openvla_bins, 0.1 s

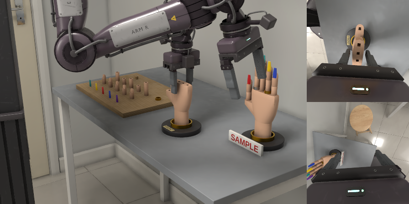R 221 -43 1056, 27 91 32, -64 42 -64, 110. L 90 -45 1455, 2 94 34, 84 -20 50, 48. Base. Camera 1346, -2 -94 -34

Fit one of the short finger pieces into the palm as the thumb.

128 128 128 128 128 128 255 128 120 125 128 128 128 110 128 128 128
